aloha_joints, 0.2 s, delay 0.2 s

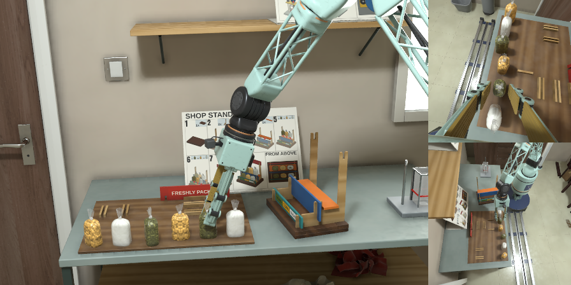R joints 62 32 112 35 25 -72, 476 -653 82, 34 -12 -93, -34 -94 0, 54. Torso joints 16. Base. Camera 1064 609 743, -41 -86 -31, -90 44 -3
[1.074, 0.560, 1.948, 0.613, 0.430, -1.261, 0.31, 0.016, 0.000, 0.000, 0.000]

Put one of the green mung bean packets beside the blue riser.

[1.072, 0.567, 1.953, 0.629, 0.417, -1.276, 0.31, 0.016, 0.000, 0.000, 0.000]
